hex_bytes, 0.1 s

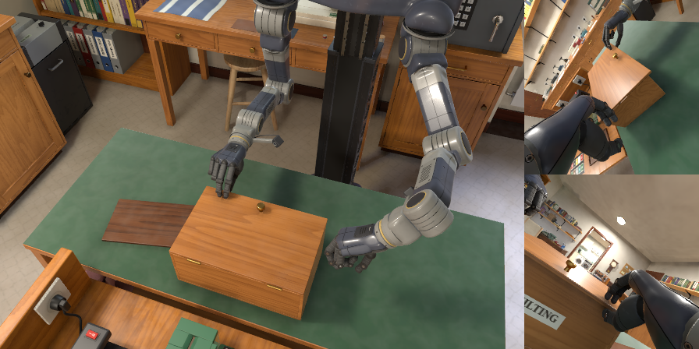R -112 896 737, -25 66 -70, -22 -75 -63, 16, tips 15 32 124, 24 62 125, 6 63 126, -10 40 66, -22 39 60. L 178 853 493, -7 98 -19, 94 0 -35, 30, tips 15 -24 124, 24 -70 126, 6 -69 125, -10 -40 66, -22 -39 60. Base. Camera 1040, -1 75 67, 100 2 0

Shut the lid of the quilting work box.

7F77ED80D800800800D9E8008008008008008008008008008008008008008008008048007FE800800800AFB800800800800800800800800800800800800800800800800800800
